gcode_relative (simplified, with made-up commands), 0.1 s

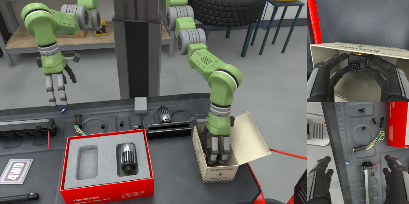R 615 -143 144, 7 10 -99, 98 16 9, 126, tips 18 -74 147, 18 74 147, -18 74 147, -18 -74 147. L 744 381 37, 30 0 -95, -93 -21 -30, 48, tips 18 32 147, 18 -32 147, -18 -28 147, -18 28 147. Camera 1256 239 686, -75 -8 -65, -11 99 1

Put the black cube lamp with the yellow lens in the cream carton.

T2 G91 G1 X0.0 Y0.0 Z0.0 A0.0 B0.0 C0.0 S54.4
T2 M100 (thumb) 0.0 3.3 0.0
T2 M100 (index) 0.0 -3.6 0.8
T2 M100 (middle) 0.0 -5.6 0.8
T2 M100 (ring) 0.0 6.2 0.0
